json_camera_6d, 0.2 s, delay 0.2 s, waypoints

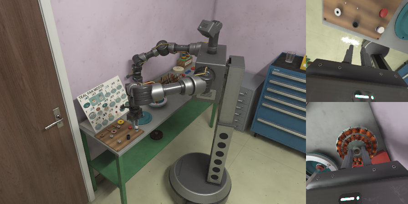R -138 -124 2102, 1 84 55, -51 -47 72, 26. L -119 159 1557, 1 84 55, 55 -46 70, 23. Base. Camera 1121, 0 -84 -55
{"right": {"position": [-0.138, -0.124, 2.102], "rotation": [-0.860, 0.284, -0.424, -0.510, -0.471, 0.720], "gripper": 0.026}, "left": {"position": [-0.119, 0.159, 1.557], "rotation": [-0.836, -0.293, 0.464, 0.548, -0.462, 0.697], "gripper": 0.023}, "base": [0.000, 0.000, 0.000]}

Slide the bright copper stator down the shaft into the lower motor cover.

{"right": {"position": [-0.097, -0.188, 2.039], "rotation": [-0.861, 0.279, -0.425, -0.509, -0.475, 0.718], "gripper": 0.015}, "left": {"position": [-0.117, 0.159, 1.556], "rotation": [-0.843, -0.290, 0.454, 0.538, -0.465, 0.703], "gripper": 0.023}, "base": [0.000, 0.000, 0.001]}
